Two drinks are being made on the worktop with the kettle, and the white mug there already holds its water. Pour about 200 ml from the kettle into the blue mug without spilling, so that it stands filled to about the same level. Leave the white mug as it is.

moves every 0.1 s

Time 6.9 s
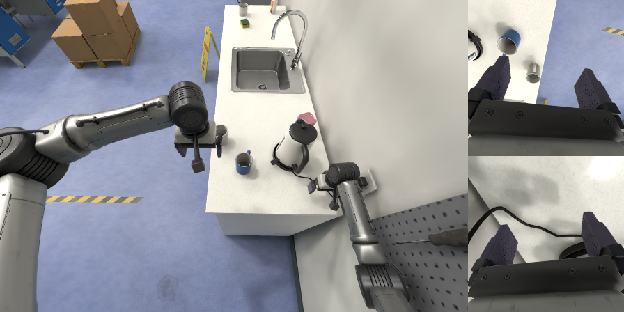C560 R596689314500600500400500502094e599647233 L476613317500600500400500502094e400574288

hold
Re494503500
Re485507500
Re478510501
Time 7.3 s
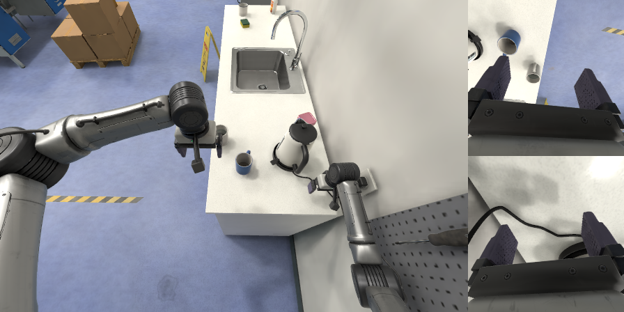C560 R596689314500600500400500502094e596648233 L476613317500600500400500502094e400574288

Re477509502
hold
hold
hold
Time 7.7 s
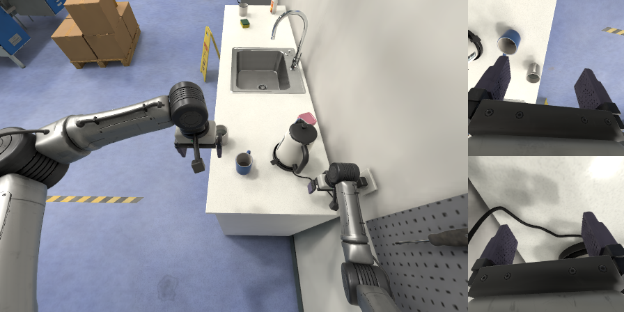C560 R596689314500600500400500502094e590651233 L476613317500600500400500502094e400574288

R498499500501502498460
R496498501502505497460
R492497501504508494460
R490495501506511492500
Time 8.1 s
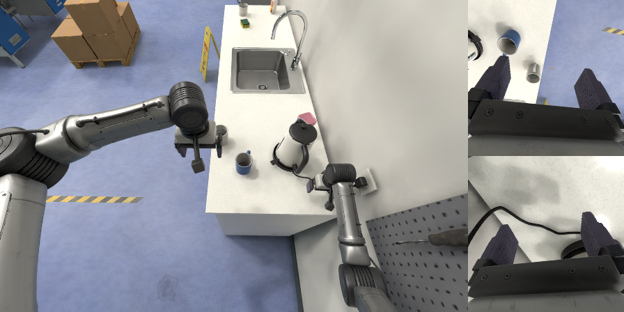C560 R594688314506600504401506510088e589652232 L476613317500600500400500502094e400574288

R487493501508514491460
R487493501508515490500
R486493502508515490500
R486492503508514490500
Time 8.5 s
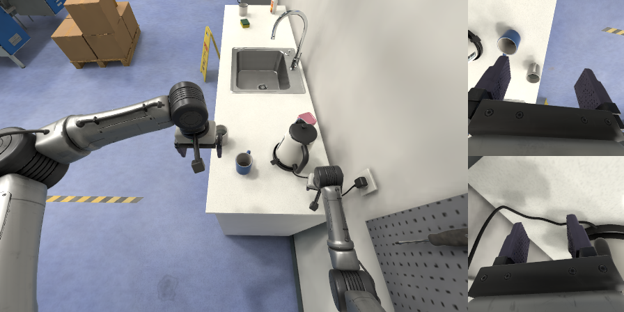C560 R588685315522597512407517532052e582655229 L476613317500600500400500502094e400574288

R485491503508514490500
R485490503508515490500
R485490504508515491500
R485490505508515491500
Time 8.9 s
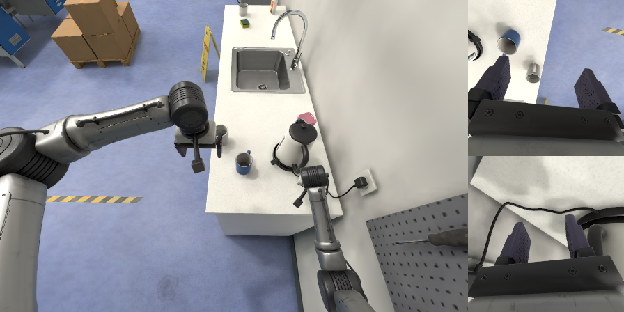C560 R582681317537591517418524553052e575657229 L476613317500600500400500502094e400574288

R485490505509515491500
R485490506509515491500
R485489506508514491500
R485489507508514491500
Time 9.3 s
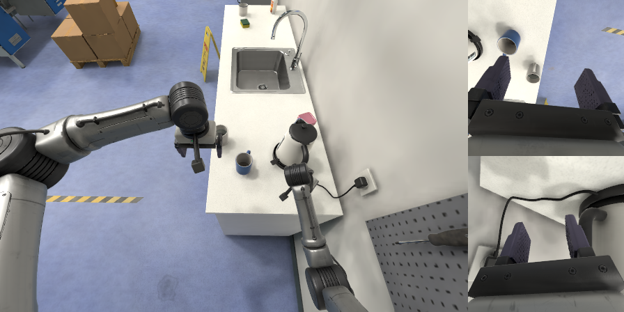C560 R576677319553583518435526571052e567657232 L476613317500600500400500502094e400574288

R486489508509515491500
R486489509509515492500
R487489510509515492500
R488489511509515492500
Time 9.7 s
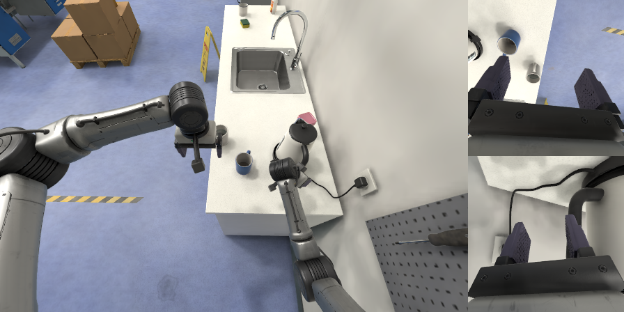C560 R571672323566574515455522586052e559655237 L476613317500600500400500502094e400574288

R489490512509515492500
R491490513509516493500e477491518
R492491515509516493500e473489519
R492492516509515493500e477487521
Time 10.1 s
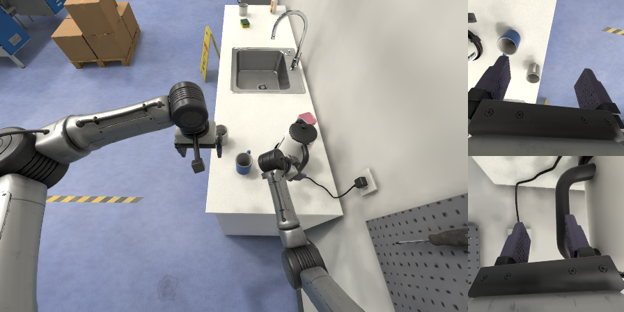C560 R567668328576565508477514596052e550652244 L476613317500600500400500502094e400574288

R495493515508514494500
R498495514507512495500
R499497510505509496500
R499498506503505498500
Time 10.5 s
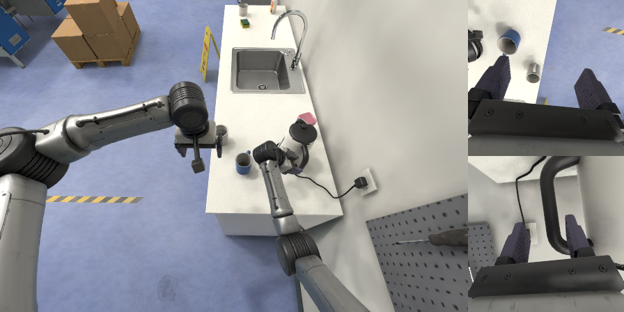C560 R566666333581559502494506600052e545646252 L476613317500600500400500502094e400574288

R499499503
R500500501500501500500
hold
hold
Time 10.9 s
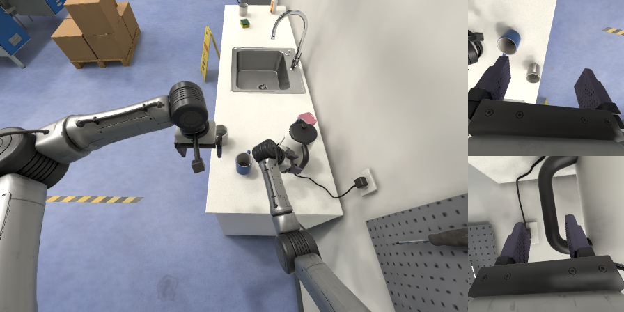C560 R566666334581559501495506600052e545645254 L476613317500600500400500502094e400574288

R507504502
R513508504
R520512503
R521514502499500500500
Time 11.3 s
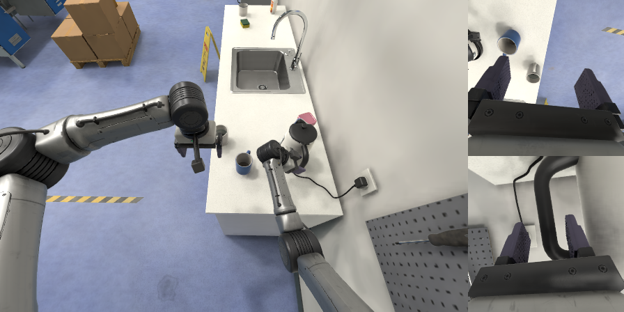C560 R571670335581559501495506600052e547646254 L476613317500600500400500502094e400574288

R520514501
R517512501
R511508500
R507505500
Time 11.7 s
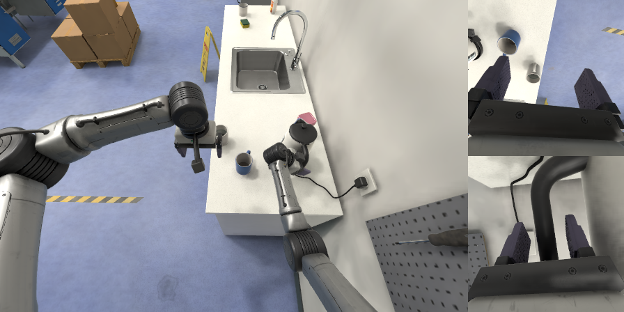C560 R577674335581559500495507600052e551646254 L476613317500600500400500502094e400574288

R503502500
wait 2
R499500500500500500460
R500500500500500500460
R500500500500500500460
